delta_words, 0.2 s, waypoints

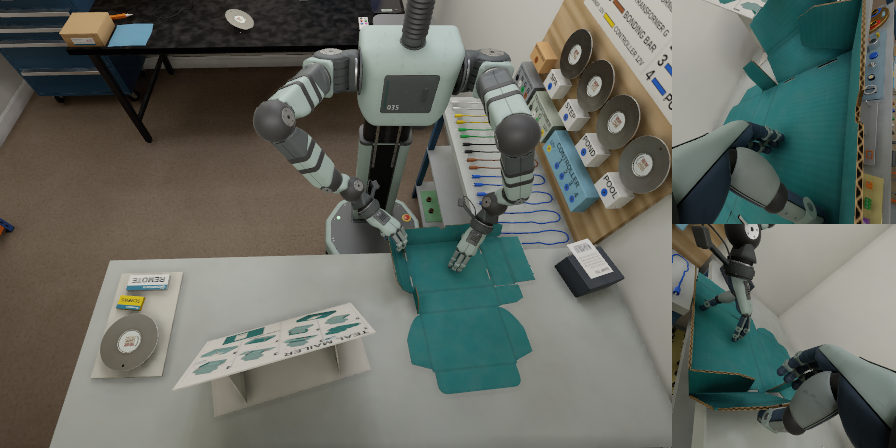R 171 901 471, 28 93 -23, 72 -36 -60, 42, tips 10 13 104, 18 68 105, 4 68 105, -10 68 102. L 388 1000 471, -1 100 -1, 54 1 84, 81, tips 13 10 103, 18 -89 104, 3 -90 105, -11 -90 102. Base. Camera 1874, 0 86 50, 100 0 0

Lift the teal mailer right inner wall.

R right 32 up 10 tipaway 2 tipleft 3 close 1t503500500i500500500m500500500r500500500 L right 1 down 11 away 2 tipaway 3 tipright 1 close 1t500501500i500500500m500497501 B500500500
